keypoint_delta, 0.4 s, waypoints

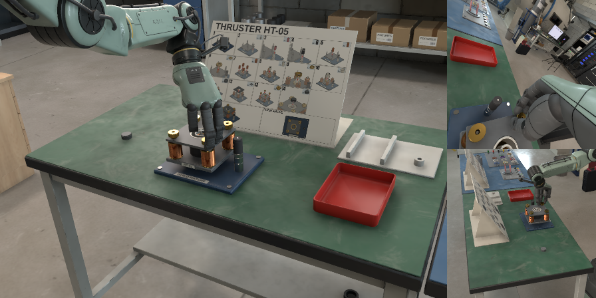R -55 455 909, 0 100 1, 28 1 -96, 14, tips 27 41 147, 31 66 148, 8 83 152, -13 52 68. Base. Camera 565, -2 47 88, 100 5 0

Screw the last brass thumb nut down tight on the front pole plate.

R495502497468500501529500499t492490501i500516502m500498497r500497510 B500500500
